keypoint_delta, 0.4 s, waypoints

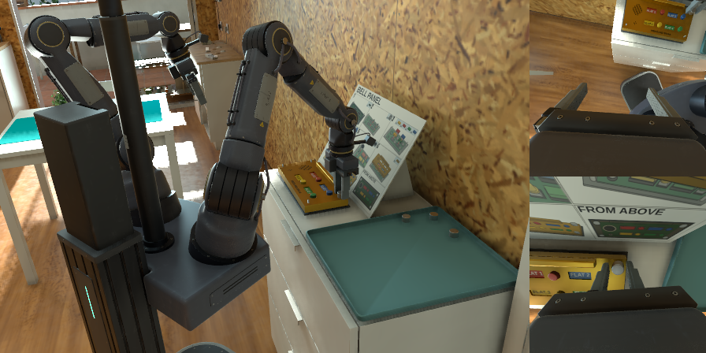R 180 631 1206, 1 100 0, 35 0 -94, 31. L -225 369 1388, 29 95 10, 32 0 -95, 110. Base. Camera 1493, -3 43 90, 100 7 0

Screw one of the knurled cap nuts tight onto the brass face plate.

R501500500467500464529500536 L500500500500500500500500500 B500500500
